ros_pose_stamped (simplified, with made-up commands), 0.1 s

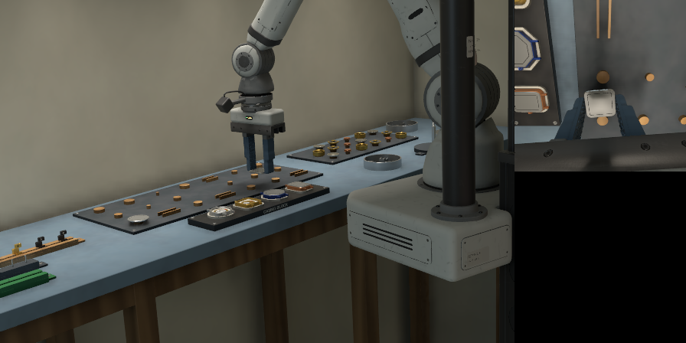R 441 198 45, 1 0 -100, 96 27 0, 37. Camera -1034 1130 454, 82 -52 -23, -54 -84 -6
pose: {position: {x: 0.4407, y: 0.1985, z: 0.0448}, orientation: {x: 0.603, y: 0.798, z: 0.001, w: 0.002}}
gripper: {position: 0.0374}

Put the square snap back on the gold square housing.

pose: {position: {x: 0.3986, y: 0.2357, z: 0.0536}, orientation: {x: 0.613, y: 0.790, z: 0.001, w: 0.002}}
gripper: {position: 0.0327}
